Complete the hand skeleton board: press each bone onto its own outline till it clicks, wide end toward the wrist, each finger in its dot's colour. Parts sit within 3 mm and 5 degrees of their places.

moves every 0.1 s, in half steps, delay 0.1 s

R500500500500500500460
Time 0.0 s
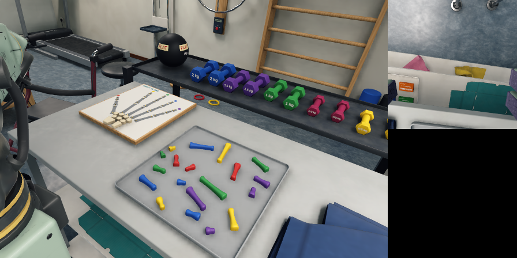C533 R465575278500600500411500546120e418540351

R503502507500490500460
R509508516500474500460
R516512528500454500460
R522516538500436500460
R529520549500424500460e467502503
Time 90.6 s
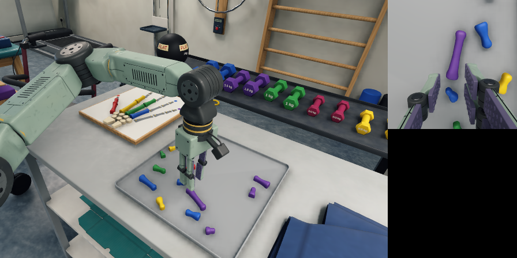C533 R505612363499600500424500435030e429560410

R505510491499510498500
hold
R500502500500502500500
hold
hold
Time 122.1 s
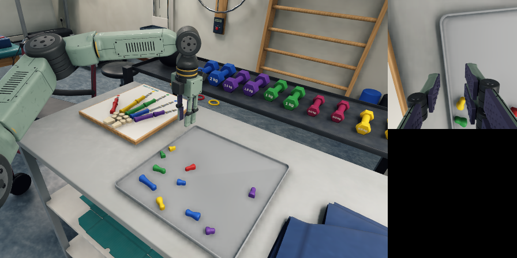C533 R500607424500600500576500435030e409556412

R582500395499482498500
R582500395499482498500e581498482
R585500391499482498500
R583502392499482498500
R583500392499482498500
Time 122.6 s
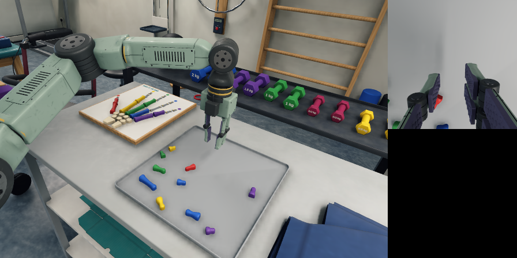C533 R522607397500600501586500448030e430554408

R582500395500482500500
R576502402500482500500
R567508410499480498500
R552520431499482498500
R533534458499486498500
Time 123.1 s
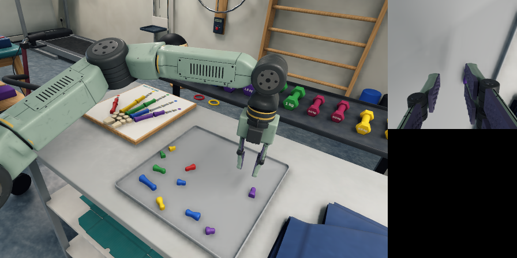C533 R541608371500600500593500464030e453553396

R518536480499490498500
R507526491
R501512497500498500500
R500504500
hold
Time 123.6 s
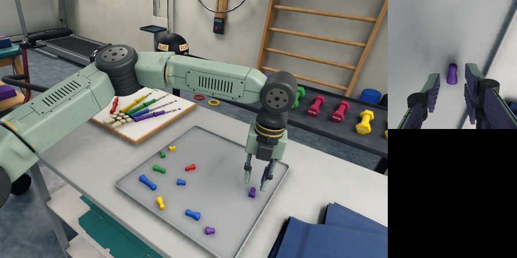C533 R545614367500600500595500470030e459556393

hold
R501514502
R501530502
R501536502500502500500
R500532500
R500522500
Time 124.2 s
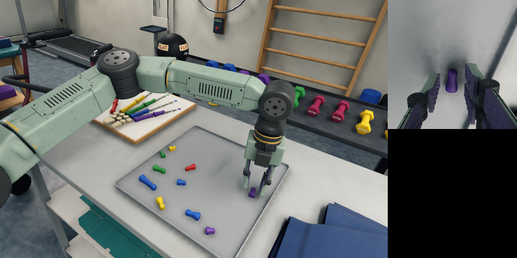C533 R545620367500600500595500469030e459558394

R500514500
R500506500
hold
hold
R500498500500500500470
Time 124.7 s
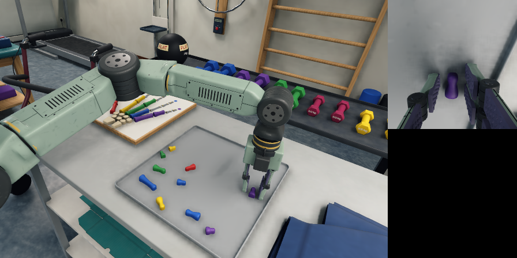C533 R545623367500600500595500469030e459560394

hold
hold
hold
hold
hold
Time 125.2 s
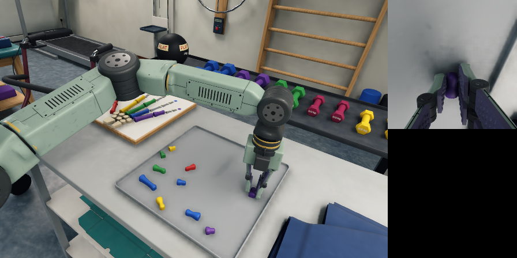C533 R545622367500600500595500469014e459560394

hold
R500490500
R500476500
R500462500
R500458500
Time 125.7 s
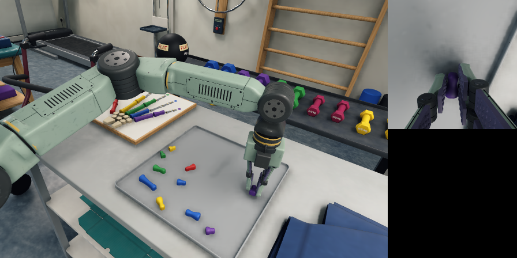C533 R545619367500600500595500469014e459559394

R500466500
R500474500
R500488500
hold
hold
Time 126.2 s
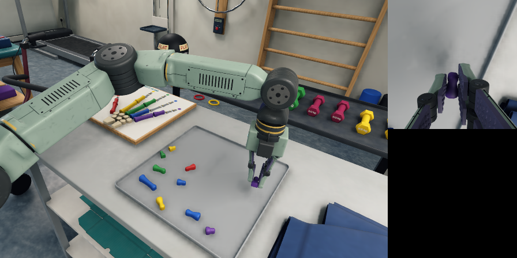C533 R545612367500600500595500469014e459555393

R494484507500502500500
R488470518500506500500
R475468539499510498500
R462480559500512500500
R450492579498514501500
R444498590498514501500
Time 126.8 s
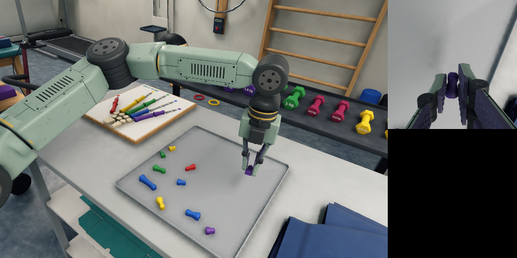C533 R540607374501600500593500463014e452553397

R438500597500514500500
R438500597501514502500
R439500594501514502500
R441500593501514502500
R439500594500514500500e439514525
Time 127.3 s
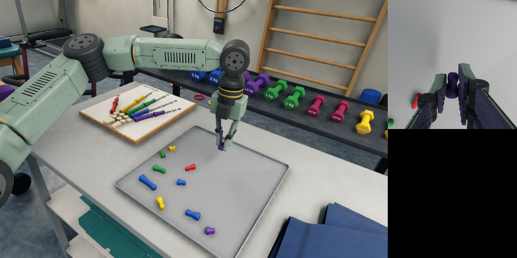C533 R525607398500600500587500451014e435554406

R438500597500516500500
R438502597500516500500
R439500594501514502500
R440500596503514501500
R438500597502514499500
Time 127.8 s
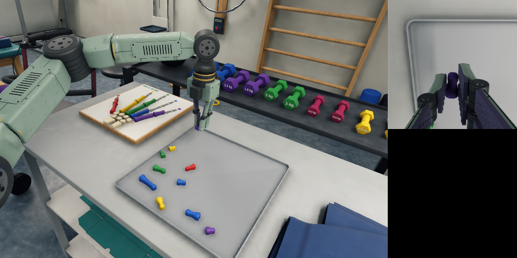C533 R509607423500600499580499440014e420557411

R440500596500514500500
R440500596500514500500
R440500596501514502500
R440502592503514501500
R444504586503514501500
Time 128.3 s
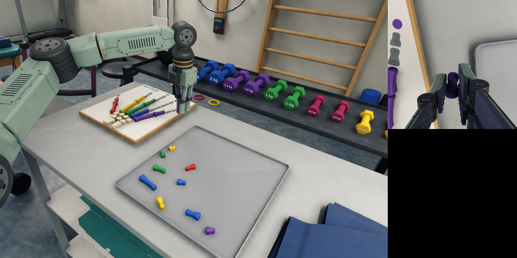C533 R493607448500600499572499430014e410559413

R452512574502514499500
R467522552500512500500
R481530532500510500500
R493524514
R498514505503502501500
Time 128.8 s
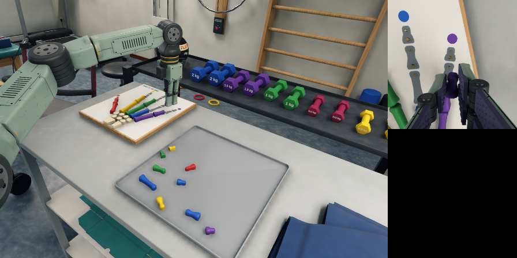C533 R482611464500600499563499422014e408562414

R500506500
hold
hold
hold
R500508500
R500516500
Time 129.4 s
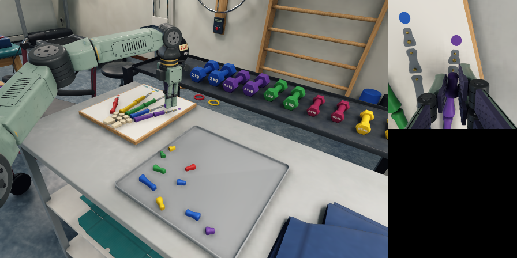C533 R482613465500600500562500422014e408563414

R500520500
R500518500
R499514498499502498500
R499512498
R500508500500500500500
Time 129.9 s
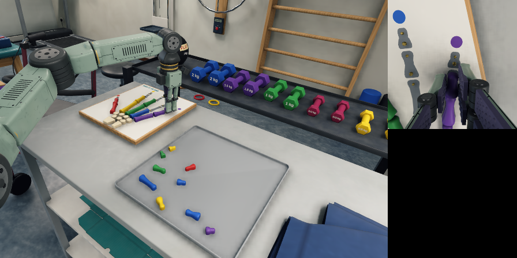C533 R482617465500600500562500422014e407565415

R500506500
R500506500
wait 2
R500500500
R500496500
R498494501
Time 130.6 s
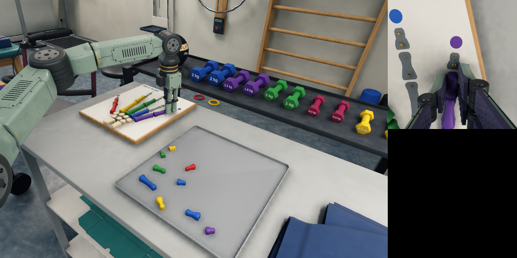C533 R482618465500600500562500422014e407566415

R497494499500502500500
R497498499
R500502500
R500504500
R500506500
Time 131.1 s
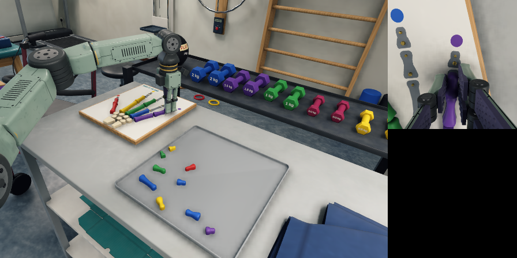C533 R481618465500600500561500421014e406566415

R500508500
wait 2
R500504500
R500500500
R502500499
R503498501500498500500
R503500501
hold
R500504500
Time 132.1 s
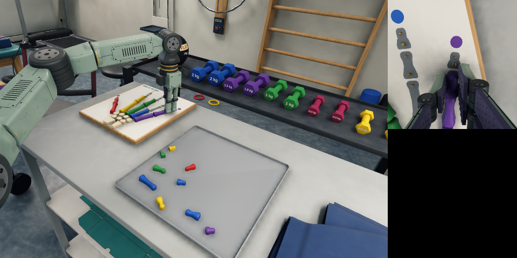C533 R482618465500600500562500422014e407565415

R500506500
R500506500
R500504500
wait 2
R500512500
R500520500
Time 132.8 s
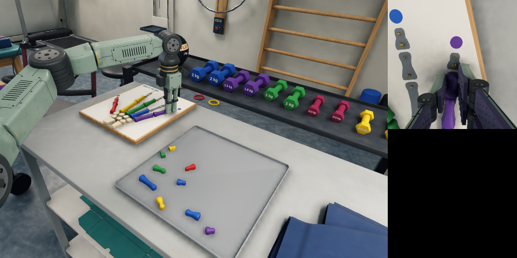C533 R482618465500600500562500422014e407566415

R500526500
R500532500
hold
hold
R500520500
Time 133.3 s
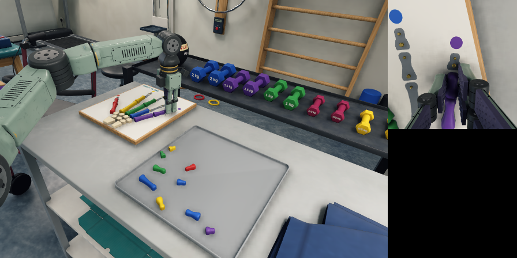C533 R482619465500600501562500422014e407566415

R500510500
R500508500
hold
hold
R500500500
hold
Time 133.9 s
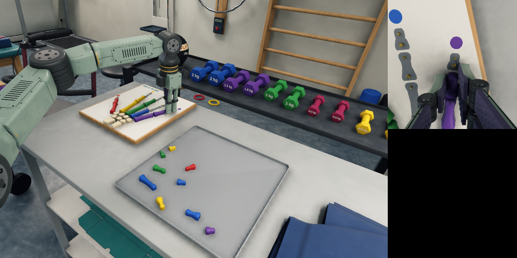C533 R482619465500600500562500422014e407566415

hold
hold
R500500500500500500510
R500500500500500500506
hold
hold
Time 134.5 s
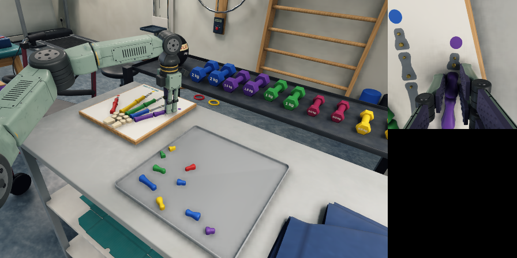C533 R482619465500600500562500421020e407566415

hold
R500496500
R500488500
R500474500
R501460493500500500510
R507448475500504500500
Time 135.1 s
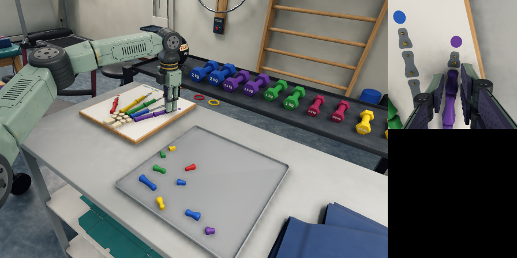C533 R482615465500600500562500422020e407565415

R515450446500506500500
R524468410500508500500
R531488381500510500500
R535500369498512501500
R537500364498512501500
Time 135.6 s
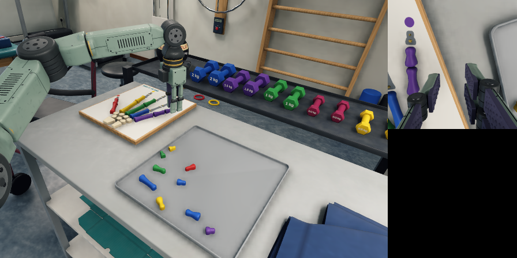C533 R487607444500600501557501418030e403559413

R536500366498512501500
R538500366497512499500
R538502366497512499500
R537502364498512501500
R538500366498512501500
